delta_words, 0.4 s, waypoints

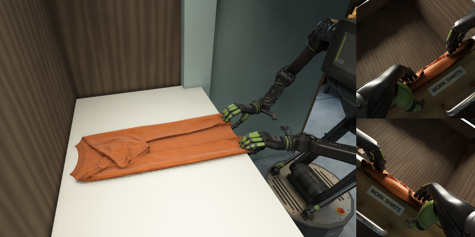R 240 687 895, -72 60 -35, -54 -80 -26, 59, tips 15 9 124, 21 83 125, 4 83 125, -13 85 121, -27 87 109. L 279 688 729, -80 60 -2, 60 80 3, 59, tips 15 -9 124, 21 -83 125, 4 -83 125, -12 -85 122, -28 -86 109. Base. Camera 800, -1 59 81, 100 1 0

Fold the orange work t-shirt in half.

R left 4 down 7 near 3 tipnear 5 tipleft 9 close 2t500500500i500498500m500498500 L left 5 down 7 tipleft 11 close 2t500500500i499501500m500503500r500500500l500500500 B500500500
